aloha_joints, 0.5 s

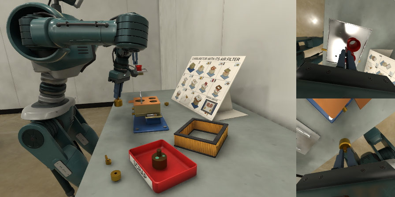R joints 86 24 -99 125 -88 73 -51, 249 -14 111, -23 13 -96, -49 -87 -1, 11. L joints 109 74 -95 126 -78 97 -37, 347 295 244, 0 -1 -100, 100 0 0, 5. Torso joints 399. Base. Camera 342 -826 295, 6 97 -25, 100 -8 -5
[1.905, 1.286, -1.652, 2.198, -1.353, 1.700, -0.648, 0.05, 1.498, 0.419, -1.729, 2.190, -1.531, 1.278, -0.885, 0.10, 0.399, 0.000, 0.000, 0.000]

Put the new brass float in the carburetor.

[1.907, 1.285, -1.650, 2.197, -1.349, 1.704, -0.646, 0.00, 1.651, 0.675, -1.557, 2.171, -1.286, 1.415, -0.860, 0.07, 0.399, 0.000, 0.000, 0.000]
